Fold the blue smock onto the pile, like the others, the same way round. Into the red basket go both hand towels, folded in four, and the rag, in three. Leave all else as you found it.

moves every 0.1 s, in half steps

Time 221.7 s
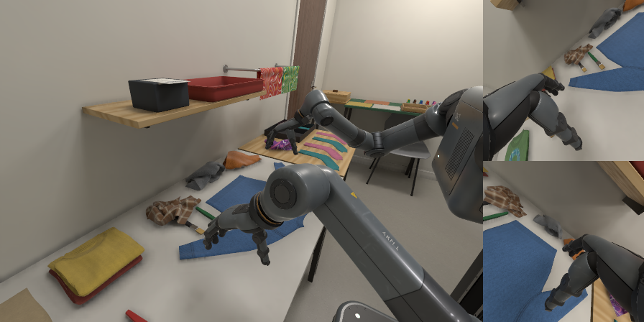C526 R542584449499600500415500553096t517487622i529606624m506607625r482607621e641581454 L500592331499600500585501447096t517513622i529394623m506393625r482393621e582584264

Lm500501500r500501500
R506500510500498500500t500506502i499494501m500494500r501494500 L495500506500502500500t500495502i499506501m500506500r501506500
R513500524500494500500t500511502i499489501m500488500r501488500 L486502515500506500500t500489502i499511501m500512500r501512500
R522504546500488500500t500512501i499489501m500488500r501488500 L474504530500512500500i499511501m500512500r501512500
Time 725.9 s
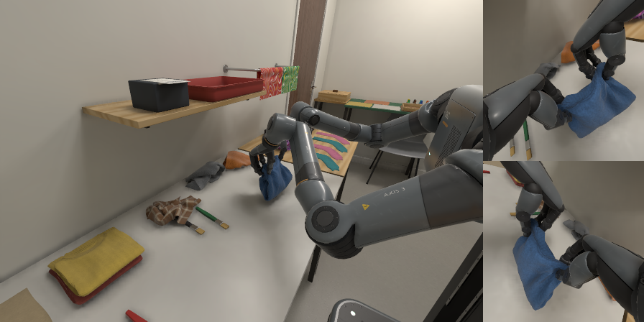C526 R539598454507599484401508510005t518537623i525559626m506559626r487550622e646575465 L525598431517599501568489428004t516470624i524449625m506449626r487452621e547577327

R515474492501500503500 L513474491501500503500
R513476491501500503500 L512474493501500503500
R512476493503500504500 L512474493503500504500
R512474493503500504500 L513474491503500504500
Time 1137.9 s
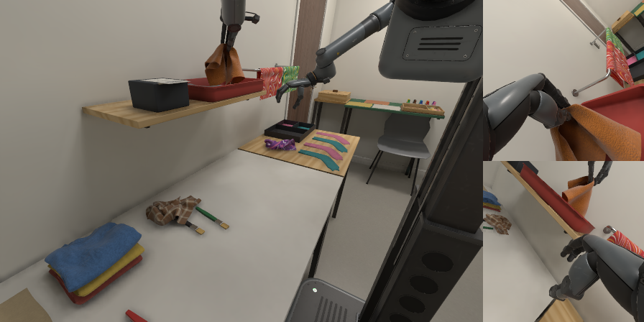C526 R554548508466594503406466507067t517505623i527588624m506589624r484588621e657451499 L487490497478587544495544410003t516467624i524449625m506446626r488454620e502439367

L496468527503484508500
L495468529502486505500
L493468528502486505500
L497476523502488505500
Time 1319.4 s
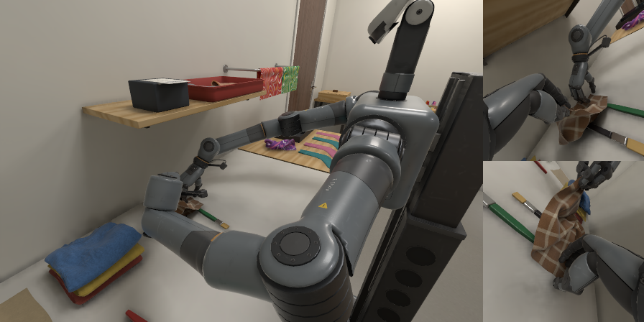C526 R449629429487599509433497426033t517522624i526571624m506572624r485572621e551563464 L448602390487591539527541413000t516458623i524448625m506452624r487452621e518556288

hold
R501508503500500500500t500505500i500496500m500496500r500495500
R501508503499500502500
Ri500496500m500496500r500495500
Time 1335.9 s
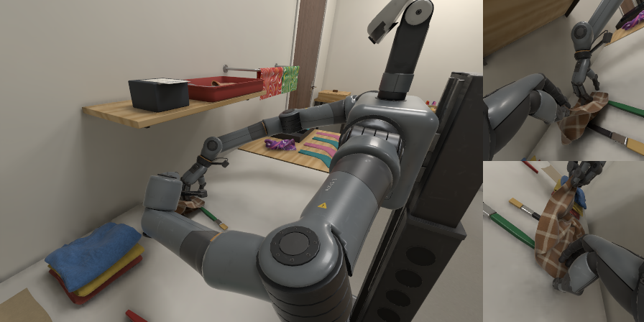C526 R452629430494600503425498434035t517521623i526572625m506573625r485573621e553562469 L448603390487591539527541413000t516458623i524448625m506452624r487452621e518556288

R500506500
R500508500
R500510500i500501500
R500512500
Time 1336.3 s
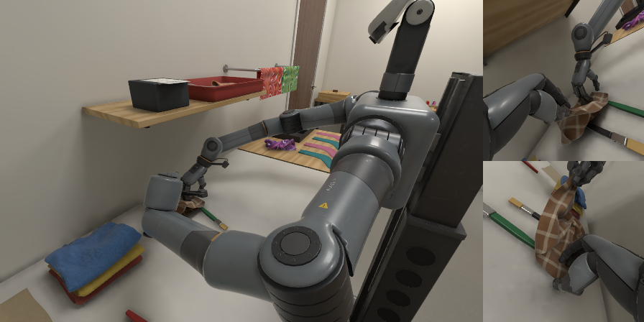C526 R452630430493600503425497434035t517521623i526571625m506573625r485573621e553562469 L448602390487591539527541413000t516458623i524448625m506452624r487452621e518556288

hold
Ri500502500
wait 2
Rt500500501
R501510503501500498500
Ri500502500
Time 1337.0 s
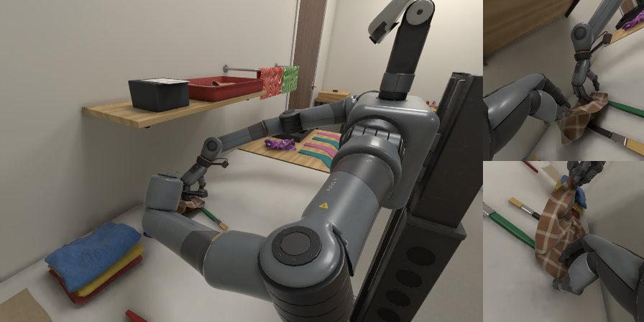C526 R452630430494600504425498434035t517522624i526573625m506573625r485573621e553562468 L448602390487591539527541413000t516458623i524448625m506452624r487452621e518557288

R500512500
hold
Rt500499500
hold
Ri500500501
Rt500499500
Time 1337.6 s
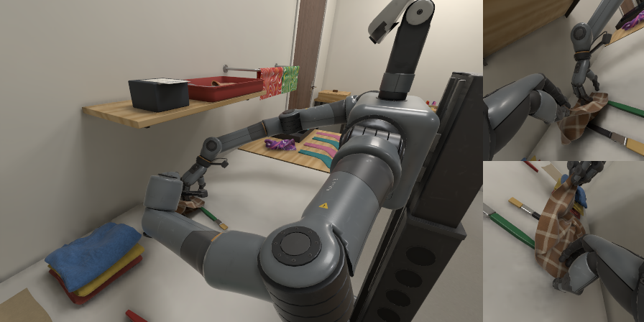C526 R452630430495600504425499434035t517521624i526573625m506573625r485573621e553562468 L448602390487591539527541413000t516458623i524448625m506452624r487452621e518557288

hold
R501512503503500499500
Ri500501500
hold
hold
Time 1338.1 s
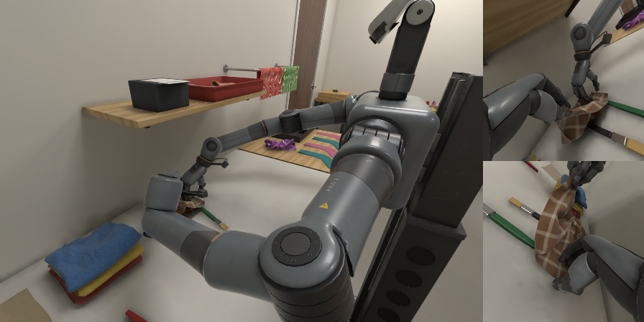C526 R452630430494600504425498434035t517521624i526573625m506573625r485573621e553562468 L448602390487591539527541413000t516458623i524448625m506452624r487452621e518557288

hold
Rt500506500i500495500m500494500r500495500
hold
Rm500494500
Rt500506500i499494500m500495500r500495500
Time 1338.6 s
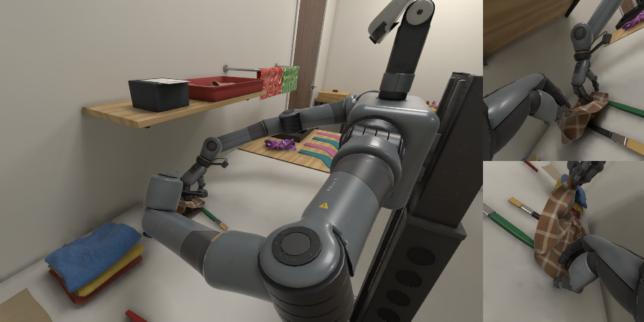C526 R452630430494600504425499434027t517524624i525569625m506567625r486568621e553562468 L448602390487591539527541413000t516458623i524448625m506452624r487452621e518556288

Rt501507498i500496499m500498499r501494500
R502510501t502523493i499487497m500493498r501493500
Rt503527490i499485495m500492497r501494500
R501510503t502517494i499490497m500494498
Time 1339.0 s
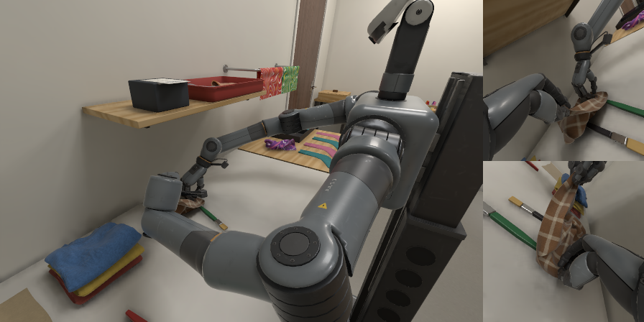C526 R452630430495600505425499434000t518543619i525558622m506560623r486560621e553562468 L448603390487591539527541413000t516458623i524448625m506452624r487452621e518557288

Rt501506498i500496499r500497500
Rt501501500i500498500m500499500
Rt500498502i500499501r500498500
Rt500496502i500500501m500500501
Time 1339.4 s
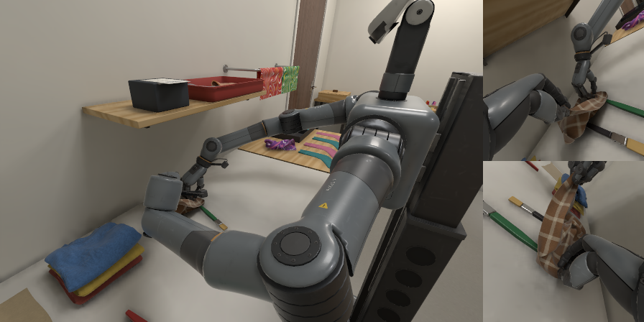C526 R452630430494600504425499434001t517541620i525558623m506559623r486558621e553562468 L448602390487591539527541413000t516458623i524448625m506452624r487452621e518556288

Rt500496502i500501501r500498500
Rt500496502i500502501m500500501r500498500
Rt500496501
Rt500496501
R501508503500500500500i500503501r500499500
R503498504499500502500
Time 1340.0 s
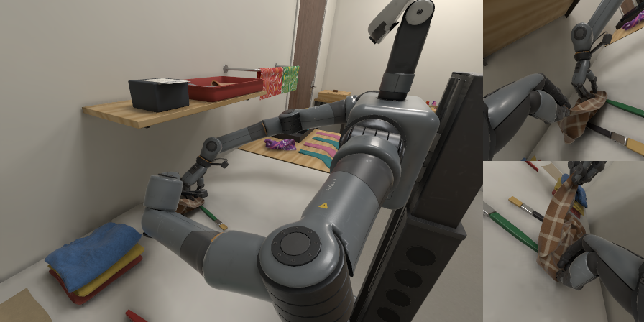C526 R452630430494600504425499434005t517537622i525558623m506559624r487556621e553562468 L448602390487591539527541413000t516458623i524448625m506452624r487452621e518556288

R504486506496498503500t500497501
R504478506
R503476504499500502500t499495501i500503501m500504501r499509500
R502484501t499495501i500503501
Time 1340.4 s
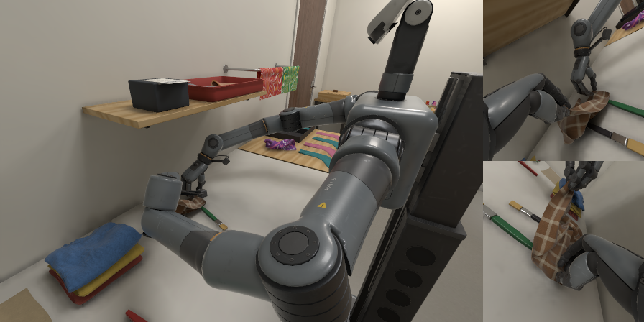C526 R453626431493600503425496434010t517534623i525561624m506560624r487557621e554560472 L448603391487591539527541413000t516458623i524448625m506452624r487452621e518557288

Rm500504500
Rt500498500
Ri500501500
R502498501t500497500i500503500m500503500r500502500
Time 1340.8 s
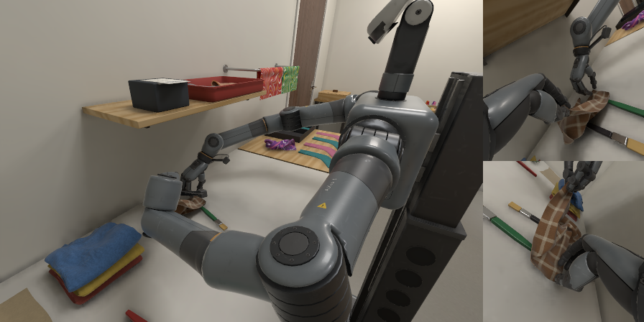C526 R453626431493600503425496434017t517530623i525563625m506564624r486564621e554560473 L448603391487591539527541413000t516458623i524448625m506452624r487452621e518556288

R503494504t500492500i501508500m500508500r499508500
R504492506t500490500i501510500m500510500r499510500
hold
hold
